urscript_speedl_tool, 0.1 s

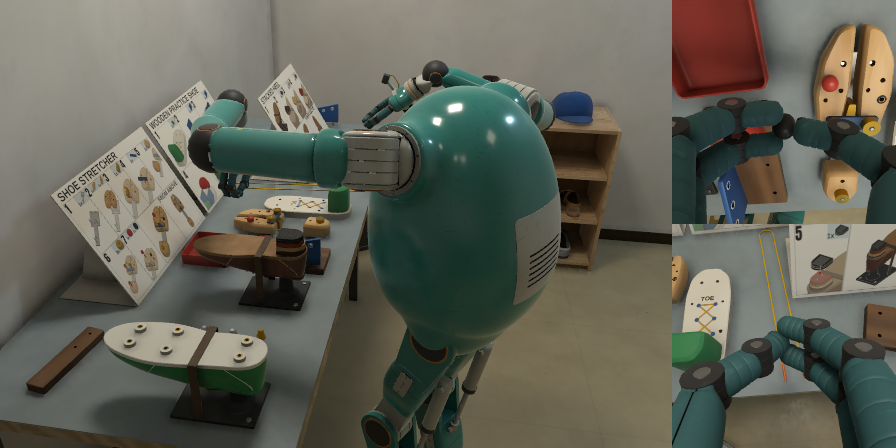R 93 613 1736, -75 64 16, 21 0 98, 0, tips 0 -5 145, 12 4 146, -12 4 146. L -252 702 1446, -1 100 -4, 37 4 93, 5, tips 0 14 129, 12 -9 131, -12 -8 130. Base. Camera 834, 0 48 88, 100 0 0

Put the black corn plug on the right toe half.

speedl(in_tool([0.000, 0.000, 0.000, 0.00, 0.00, 0.00]), a=5) # right
rq_move(255) # right
set_thumb([0.000, 0.000, 0.000]) # right
set_index([0.000, 0.000, 0.000]) # right
set_middle([0.000, 0.000, 0.000]) # right
speedl(in_tool([-0.012, 0.243, 0.037, 0.05, 0.09, 0.69]), a=5) # left
rq_move(255) # left
set_thumb([0.000, 0.000, 0.000]) # left
set_index([0.000, 0.000, 0.000]) # left
set_middle([0.000, 0.000, 0.000]) # left
set_base([0.000, 0.000, 0.00])
